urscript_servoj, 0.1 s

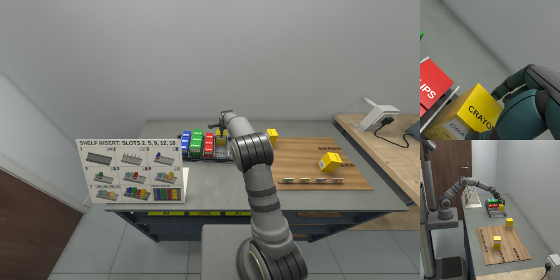R joints -19 42 -14 77 3 26 13, 645 92 99, -1 2 -100, 100 -5 -1, 27, tips 12 13 105, 12 67 105, 6 37 53. Torso joints 559. Base. Head 0 46. Camera 21 159 682, 70 0 -72, 0 -100 0
servoj([-0.3283, 0.7272, -0.2388, 1.3504, 0.0513, 0.4520, 0.2219])
rq_move(169)
set_thumb([0.012, 0.013, 0.105])
set_index([0.012, 0.067, 0.105])
set_middle([0.006, 0.037, 0.053])
set_torso([0.559])
set_base([0.000, 0.000, 0.0000])
set_head([-0.0002, 0.8008])

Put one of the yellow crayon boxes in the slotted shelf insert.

servoj([-0.3283, 0.7269, -0.2387, 1.3549, 0.0513, 0.4464, 0.2219])
rq_move(217)
set_thumb([0.013, 0.030, 0.102])
set_index([0.014, 0.050, 0.102])
